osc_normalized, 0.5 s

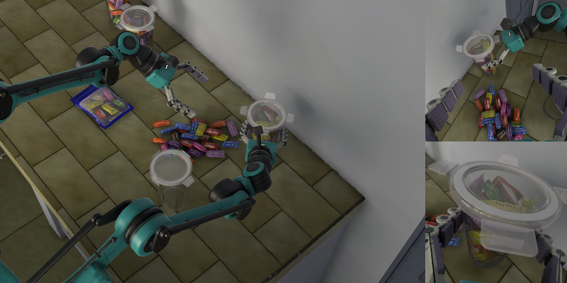R 916 -4 139, 72 59 -37, 63 -77 0, 96. L 762 112 290, 47 -66 -59, -82 -58 0, 116. Camera 110 -668 1549, 38 42 -82, 76 -65 2

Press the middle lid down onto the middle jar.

[0.155, 0.019, -0.125, 0.007, -0.004, -0.207, -0.48, 0.000, 0.003, 0.000, 0.000, 0.000, 0.000, -1.00]
